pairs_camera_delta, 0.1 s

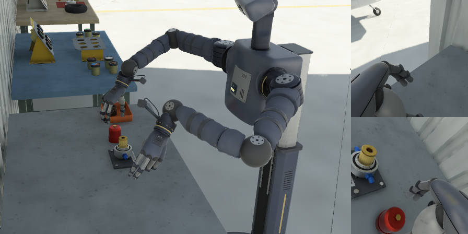R -262 1 2003, -4 91 42, -64 30 -70, 74, tips 15 2 124, 24 91 125, 6 91 125, -10 40 66, -21 39 60. L -128 162 1492, -52 76 38, 7 -41 91, 61, tips 15 -9 124, 24 -85 125, 7 -85 125, -10 -41 66, -21 -39 60. Base. Camera 962, 4 -91 -42

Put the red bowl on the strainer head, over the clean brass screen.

R: position x=-2 y=+20 z=+8 rotation rx=+0.3 ry=-7.3 rz=-3.4 grip=+1 thumb thumb_x=+0 thumb_y=+0 thumb_z=+0 index index_x=+0 index_y=+0 index_z=+0 middle middle_x=+0 middle_y=+0 middle_z=+0 little little_x=+0 little_y=+0 little_z=+0 | L: position x=+0 y=+0 z=+0 thumb thumb_x=+0 thumb_y=+0 thumb_z=+0 index index_x=+0 index_y=+0 index_z=+0 middle middle_x=+0 middle_y=+0 middle_z=+0 ring ring_x=+0 ring_y=+0 ring_z=+0 little little_x=+0 little_y=+0 little_z=+0
